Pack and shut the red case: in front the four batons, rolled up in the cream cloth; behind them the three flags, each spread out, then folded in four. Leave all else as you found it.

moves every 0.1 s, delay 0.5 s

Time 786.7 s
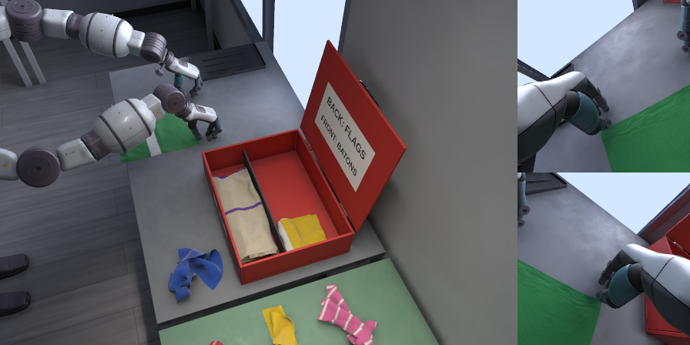C551 R450804539495600498594505533014t522541653i530575655m506575655e339756458 L430803598495600499406495467013t522459653i530425655m506425654e295723602

L501502500
hold
hold
hold
R486492495502500495500t500497500i500502500m500502500 L486493496502500495500t500502500i500498500m500498500
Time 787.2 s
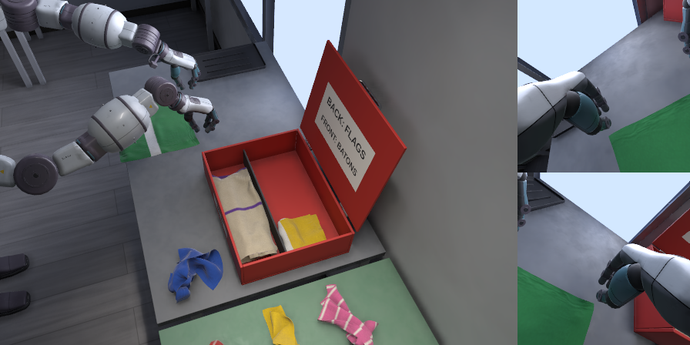C551 R449795539500600500595500533014t522541653i530575655m506575655e340756454 L429793597500600500406500467013t522459653i530425655m506425654e292718607

R471485490503500490500t500494500i500506500m500506500 L471486491503500490500t500506500i500495500m500495500e468484541
R458483485504500487500t500491500i500509500m500509500 L459482489504500487500t500509500i500491500m500492500
R455484486505500487500t500490500i500510500m500510500 L457482485504500487500t500510500i500490500m500490500
R456491485505500487500 L456490486504500487500
R458496486505500488500e477530456 L458495486504500488500t500504500e463506531
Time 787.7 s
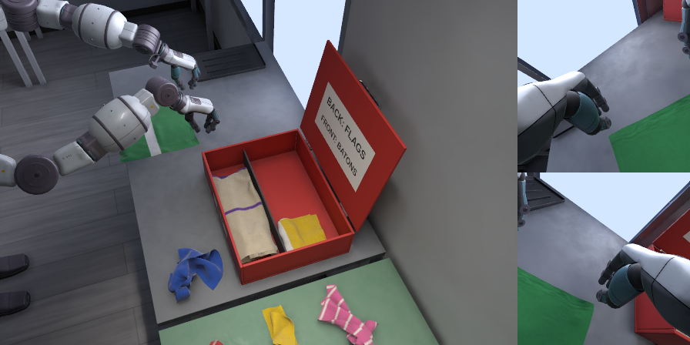C551 R449794539500600500595500533014t522541653i530575655m506575655e339758452 L429793597501600500406501467013t522459653i530425655m506425654e290718609

R458498486504500488500t500499500 L458498486504500488500e465509526
R456498485504500488500 L458497485504500487500e467511522
R455499485505500488500 L457498485504501487500e467516520
R456500485505500488500 L457500486504501487500e469518517
R457503485504500488500 L457503486504500488500e471519514
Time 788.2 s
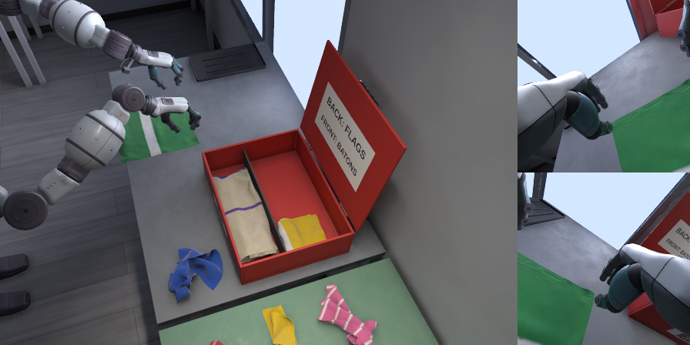C551 R430787532523597508592476532037t521529653i530587655m505587654e329776427 L410786591523597508408524468036t521470653i530413655m506413654e270715630

R457505485504500487500 L458505486505500488500e473520511
R457507486504500487500 L458506485505500487500e474521509
R457509486504500487500 L457508485505500487500e475524507
R458511486504500487500 L458510486504500487500e477524505
R458514486505500487500 L459514487504500487500e479525503
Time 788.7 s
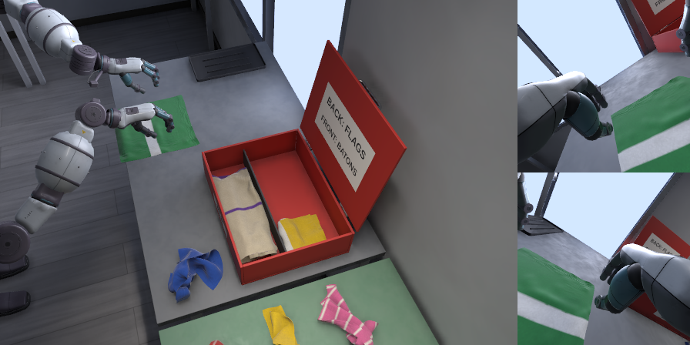C551 R410786526543589515584454529039t521529653i530587655m505588655e315789409 L389785584543589515416546471037t521471653i530413655m506413654e254723639

R460518486505500487500 L461517487505500487500e482525501
R462521487505500487500 L462521487505500487500e484528498
R465526488504500487500 L465525488505500487500e487530495
R469531490504500487500 L469532489504500487500e490533492
R477538493504500487500 L478538492505500486500e496534488
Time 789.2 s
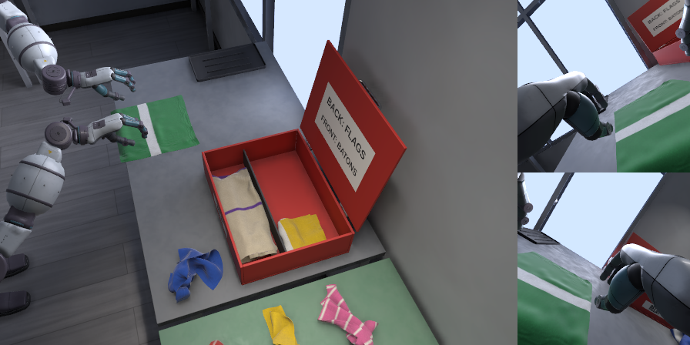C551 R390789519562576521572435525039t521529653i530587655m505588655e295800395 L369788578562576521428565475037t521471653i530413655m506413654e242734643

R486542496504500488500 L487541495505500487500e502533485
R497535500503500492500 L498534499503500492500e505524487
R506524502 L506522502e506514492
R507509503 L507509503e505505496
L503504501500500500500
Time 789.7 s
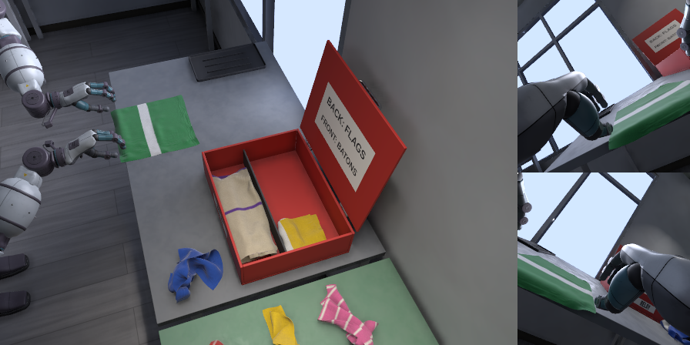C551 R373800513577559527555419519039t521529653i530587655m505588655e270809387 L352799572577559526444581481037t521471653i530413655m506413654e235748640

hold
hold
hold
R505501500 L506504502
R509500501t500501500i500498500m500498500 L512507503t500499500i500501500m500501500
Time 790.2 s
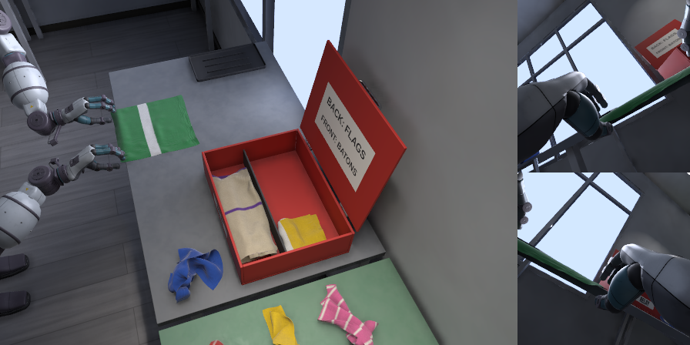C551 R373812513582550529547413516039t521529653i530587655m505588655e264812390 L353811572582550528453587484038t521471653i530413655m506413654e237755637

R511500502t500502500m500499500 L515508504
R509499502t500507499i500495499m500498499 L513504504t500497500i500501500m500502500
R506497502t500502500i500497500m500497500 L506497503m500501500
R503494501m500499500 L500491500t500494499i500503500m500502500e501494502
R501493501t500503500i500497500m500498500 L496489499t500497500m500503500e500493503
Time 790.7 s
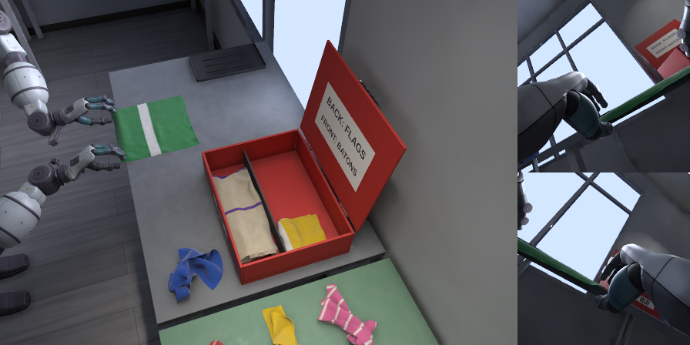C551 R374812513582550529547413516038t521529653i530587655m505588655e265812390 L354811573582550528453587484038t521471653i530413655m506413654e238756636

R500493500t500501500m500498500 L497490499t500496500i500505500m500505500
R499495500t500503500i500496500m500495500 L497491500t500497500i500505500m500505500
R499495500t500503500 L498492499t500499500i500501500m500501500
Rm500496500 L498494499t500494498i500503499m500502499
Rt500501500i500498500m500499500 Lt499500500i500501500m500501500
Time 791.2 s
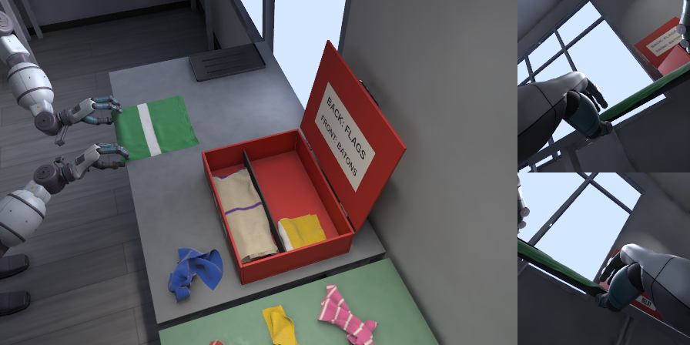C551 R377810514582550529548414516031t521532653i530583655m506585654e267812391 L357811573582550528453587484030t521466653i530415655m506415654e239754636

R500500499t500505499i500495499m500498500 Lt500495499i500504499m500502499
Rt500501500i501500500m500499500 Lt501491498i500507498m500503499
Rt500503499i500497499 Lt500502501i500500501m500501501
Rt500499501i500503500 Lt500501500i500499500m500500501
Rt500498501i500499500m500499500 Lt499505502i500497502
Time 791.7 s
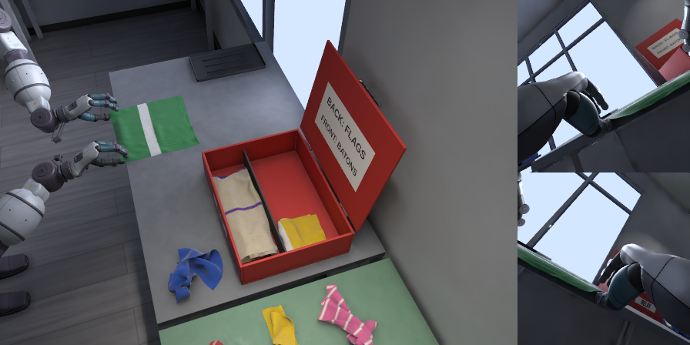C551 R377808514582550529548414516022t522537653i530578655m506579654e267811391 L356807573582550528453587484020t522461652i530421654m506420654e238753637

R499501501t499501501i500500501m500498500 L500501500i500499501
R499502501t500502500i500498500m500499500 L499502500t500498500i500502500m500501500
R498503501t500501500i500499500 L499503500t500499500
R499503501t500503500i500497500m500497500 L499503500t500495500i500505500m500504500
R498503501t500505500i500496500m500495500 L499503499i500504500m500505500
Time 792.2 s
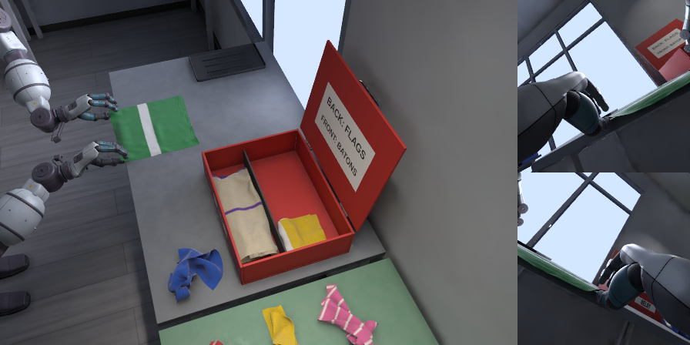C551 R377808514582550529548414516018t522539653i530576654m506578654e267811391 L356807573582550528453587484017t522460652i530423654m506422655e238753637

R499503501i500495500 L499503499t500495500i500505500m500505500
R498504500t500505500i500495500m500495500 L499503499t500495500i500506500m500505500
R499503500t500505500i500495500m500495500 L499502500t500495500m500505500
R499502500i500495500m500495500 L499501500t500495500i500506500m500505500
Rt500505500i500494500m500495500 Lt500495500i500506500m500505500
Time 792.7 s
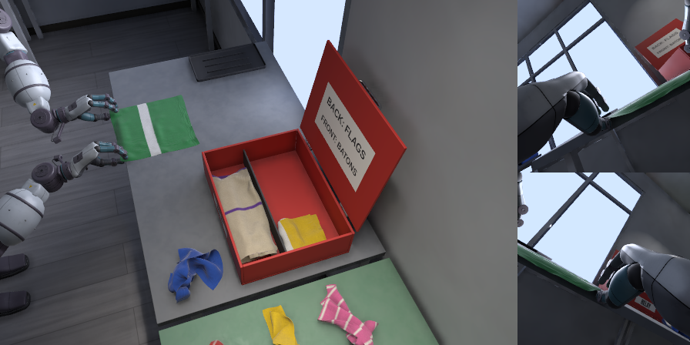C551 R376809514582550529547413516014t522541653i530574655m506575654e267812391 L356808573582550528453587484012t521458653i530426655m506424655e238754637

Rt500505500i500494500m500495500 Lt500494500i500507499m500505500
Rt500506500i500494499m500495500 Lt500492499i500507498m500506499
Rt500508499m500495500 L500501500t500494498i499506498m500502499
Rt501510497i499492497m500498499 Lt501488496i499510497m500503498
Rt502516494i499488495m501495497 Lt501482494i499514495m501505497
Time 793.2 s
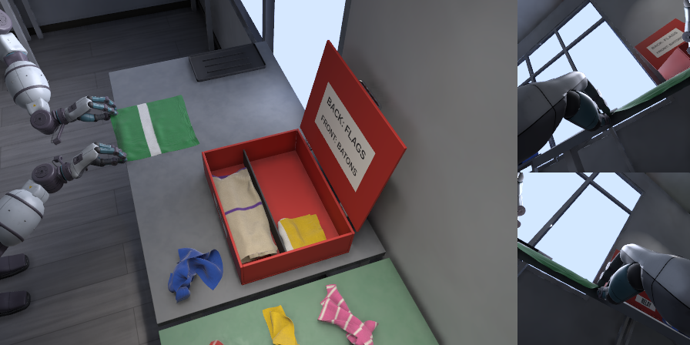C551 R376810515582550529547414516000t522547653i530567655m506567654e266812392 L355809573582550528453587484000t521452654i530432656m506432655e238755637

Rt502521492i499485494m501494496 Lt502479493i499516494m501506497
R500501501t502520493
hold
R501500500 L501501500500500501500
R502495500498500505500e509496498 L502496501498500506500e501490504
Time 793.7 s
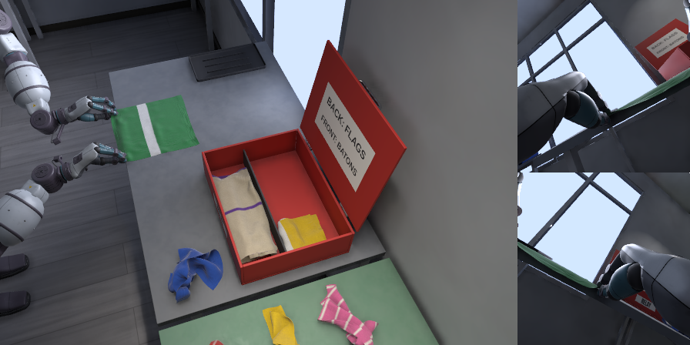C551 R376810515582550529547413516000t521549654i530565656m505563655e266812392 L355809573582550528453587484000t521452654i530434656m505435655e238755637

R504489501496500511500e518492497 L503490501497500511500e500482508
R506482502495500514500e527489498 L505482502496500514500i498516494e499475511
R507478503495500515500e533487500 L507479503495500515500e499474511
R510474504495500514500e539485503 L511475505494500515500e502471510
R515473506495500515500e543482508 L516473506495500515500e505470508
R522473508495500515500e547481514 L522472508495500515500e509468506
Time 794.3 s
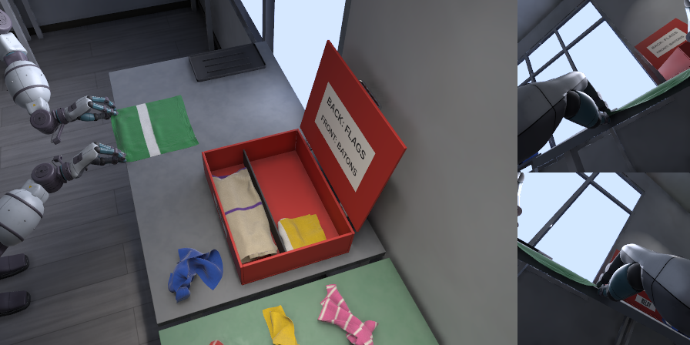C551 R376809515580554528551416518000t521551654i531564655m506562654e269811391 L356808573580554527449584482000t521451654i531434656m506435654e238751638

R528473511495500515500e550479520 L528472510495500515500e513468504
R533475512495500515500e551478524 L534474512495500515500e517468502
R537475514495500515500e550475528 L538474514495500514500e520468499
R540477514495499515500 L540477515495500514500e522469496
R542479516495499514500 L542480515495500515500e525470493
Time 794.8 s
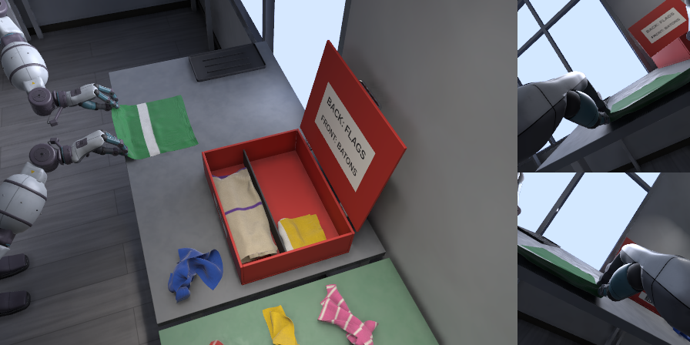C551 R381799516564574522570433524000t521552653i531565655m506562654e288803394 L360798575564574522430568476000t521451654i530434656m506436654e240737643

R543486515495500514500 L543487515494500515500e529473489
R544493515495500514500 L544493515494500514500e531477486
R544502515495500514500 L543502516495500514500e532482483
R543508515495500514500 L542508515495500514500e535487479
R540514514496500514500 L539514514495500514500m500506497
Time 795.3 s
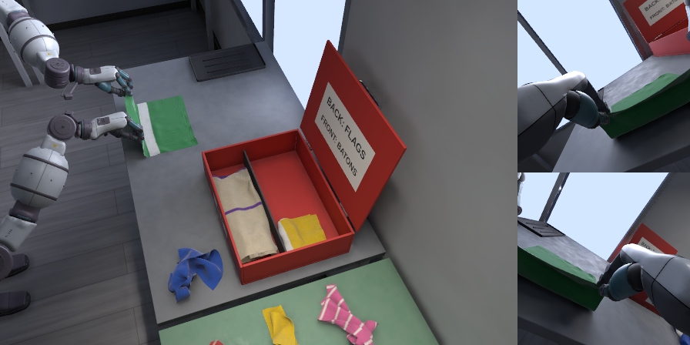C551 R398787523543589515584454529000t520552653i531565656m506562654e312791408 L377786581544589516416546471000t521450654i530434656m506435655e250722641

R537518513496500514500 L535518512495500514500
R532520511495500514500 L530520511495500514500
R528520510495500513500 L527519509495499514500
R524520508495500513500 L523519508495499514500
R521518507495501513500 L520517506496500514500e531505469
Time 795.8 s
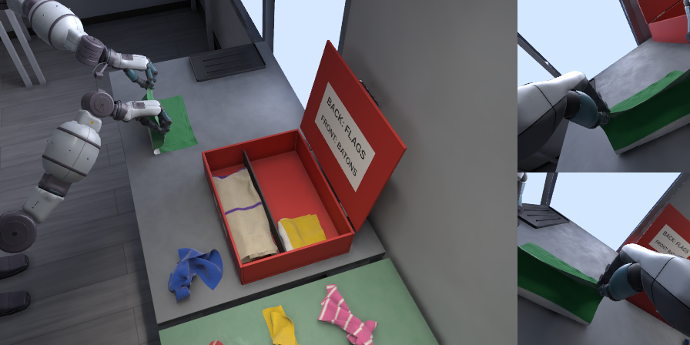C551 R418787530520598506592479532000t520553653i531565656m506563654e328778427 L398786588520598507408521468000t520450654i530434656m506435655e267713632

R517515505495501513500 L516514506496500513500e530505469
R513511505496500512500 L513510504496500512500e526506470
R508505503497500508500 L507506502497500508500e515505480
R502502501
hold
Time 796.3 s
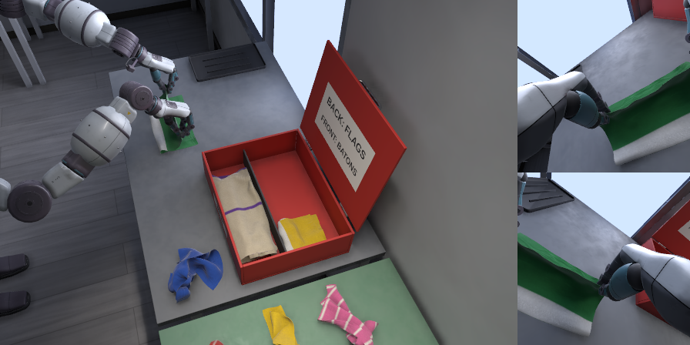C551 R432796534495600498594506533000t520553653i531565656m506563654e336766445 L411795593495600498406494467000t520450654i530434656m505435655e283716618

hold
hold
R501500500
R502501500 L501501501500500501500
R506504501499500503500 L504504503499500503500
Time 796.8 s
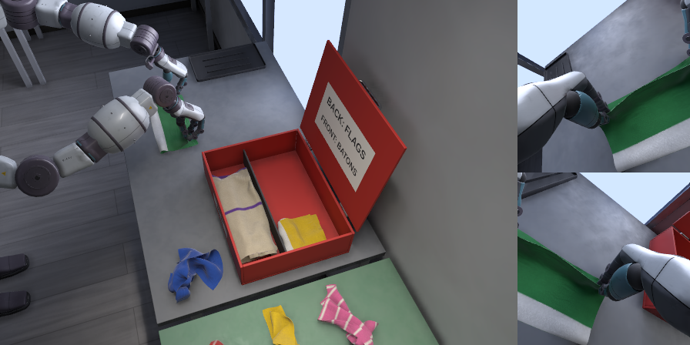C551 R435800536480598493592522532000t520553653i531565656m506563654e339759454 L415799594480598493408479468000t520450654i530434656m505435655e290718609

R510509502498500505500 L506508504498500505500
R513511503498500507500 L508512504498500507500
R512512504498500507500 L508512503498500507500
R510508503498500506500 L506509502498500506500
R506506501498500504500 L504505502498500505500
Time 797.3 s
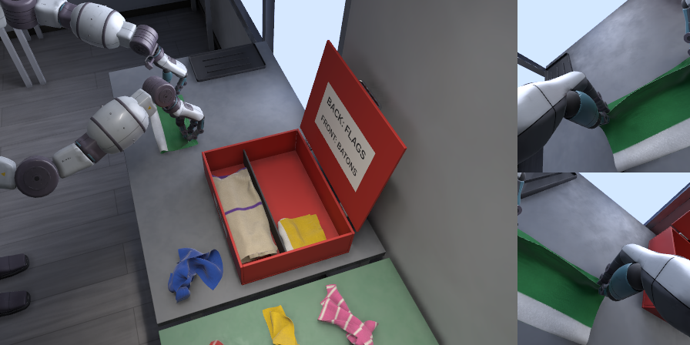C551 R436800536480598493592521532000t520553653i531565656m506563654e339758455 L415799594480598493408479468000t520450654i530434656m505435655e291718608

R503502501499500502500 L501503501
hold
L500500501
hold
hold
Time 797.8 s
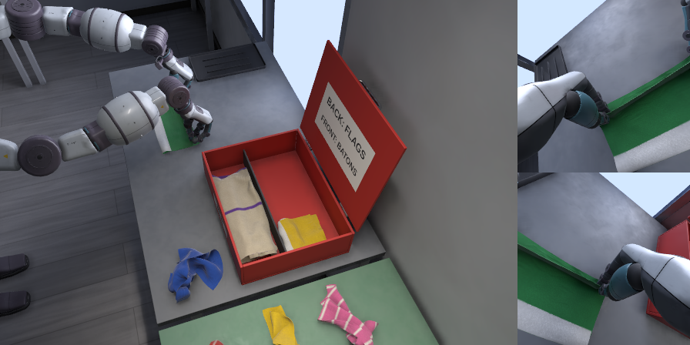C551 R441805537469594490589533531000t520553653i531565656m506563654e341745469 L418804596469595489411467469000t520450654i530434656m505435655e299723595

hold
Rt503515495i498486495m500495498 Lt503482494i499515495m501506497
Rt502507497i499493497m500500499 Lt502490496i500508497m501501498
Rt502495499i499504499m500507499 Lt502502498i500494500m500494499
Rt502489500i499511500m500511500 Lt501508499i500495498m500491499
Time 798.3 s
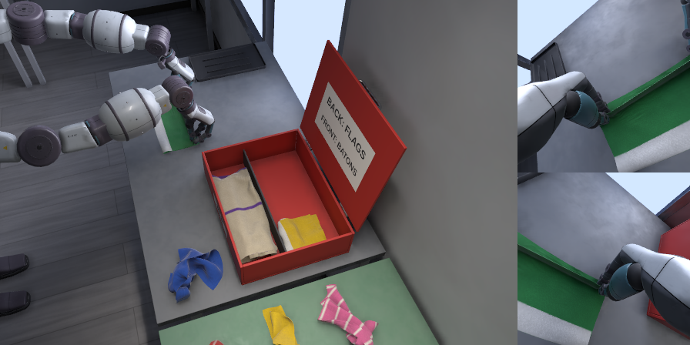C551 R441805537468594489589534531000t520553653i531565656m506563654e341744470 L419804596468594489411466469000t520450654i530434656m505435655e300723594

Rt502488501i499512500m500511500 Lt501508499i500493498m500491500
Ri500507500m500506501 Lt501507500i500488499
Rt500497500i500501499 Lt500502501i500492501m500498501
Ri500498499
Lt500499500i500501500m500501500
hold
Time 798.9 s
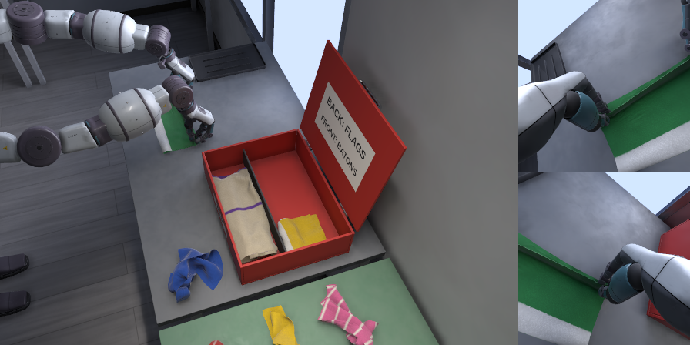C551 R441805537468594489589534531005t521546653i530572655m505571654e341744470 L418804596468594489411466469003t521455653i530434655m506428654e300723594

R500500500500500499500 L501500500
R502500501501500497500 L504500501501500497500
R504500502502500494500 L507500501503500494500
R507500503503500491500 L509500503504500490500
R509500504504500489500 L511500503504500489500
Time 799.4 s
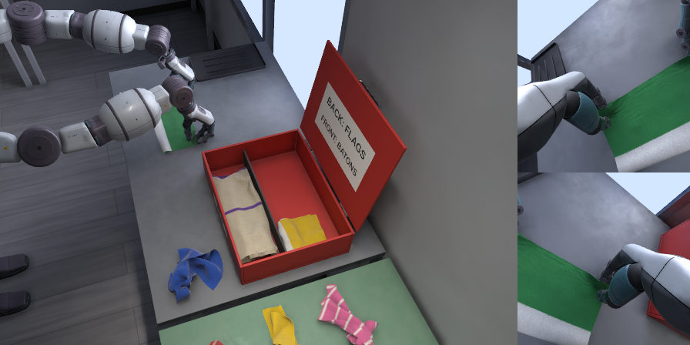C551 R441805537468594489589534531014t522541653i530575654m505575655e341744470 L418804596468594489411466469013t521458653i530425655m506425654e300723594

R510501503504500489500 L511500505503500489500
R511500504504500490500 L511500503503500490500
R511499504503500492500 L511500503503500491500e496497507
R510495503503500493500 L510496503502500493500
R507489502502500495500 L507489503501500495500
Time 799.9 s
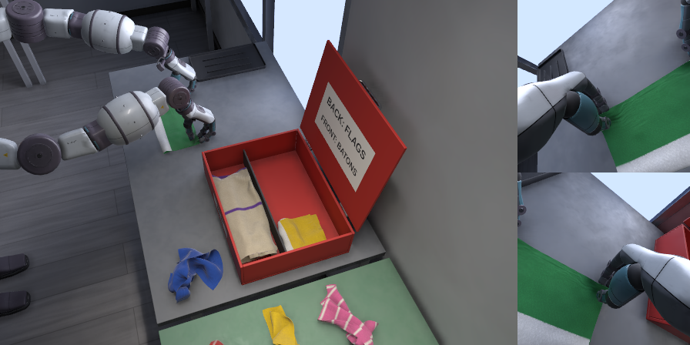C551 R444806538479597492592523532014t522541653i530575654m505575655e340750465 L422804597479597493408478468013t521459653i530425655m506425654e297723598

R502483500 L502483501501500497500
R495477498500500501500 L494476498500500500500
R489476497499500502500 L490476496499500503500
R492485497499500502500 L492484498
R496495499
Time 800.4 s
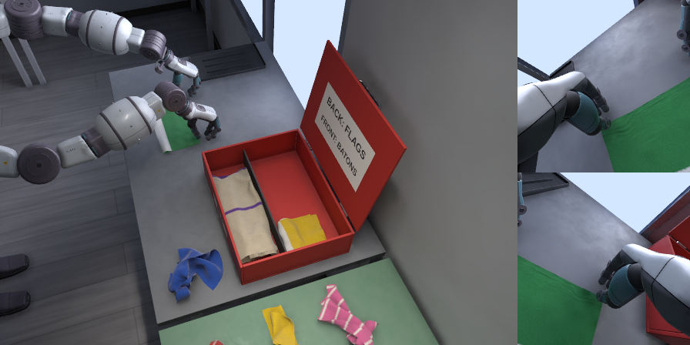C551 R450804540492600497594508533014t522541653i530575654m505575655e339754461 L428803599492600497406491467013t521459653i530425655m506425654e296722601

L500501500
hold
Rt500499500i500502500m500501499 Lt500501500i500499500m500499500
R490498498501498502500t500497500i500504500m500503499 L491498496498501500500t500504500i500496500m500496500
R477498495504496504500m500503500e497515478 L479498489495503501500e483496523
